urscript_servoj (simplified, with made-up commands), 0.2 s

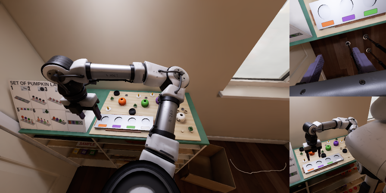R joints 30 104 -67 124 -64 100 -71, 528 205 1090, 0 0 -100, -17 -99 0, 66. Torso joints 651. Base. Camera 252 -8 1448, 73 -7 -68, -9 -100 0
servoj([0.5280, 1.8227, -1.1635, 2.1695, -1.1252, 1.7520, -1.2377])
rq_move(102)
set_torso([0.651])
set_base([0.000, 0.000, 0.0000])

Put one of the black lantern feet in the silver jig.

servoj([0.6666, 1.8042, -1.2268, 2.1690, -1.1791, 1.7167, -1.3565])
set_torso([0.652])
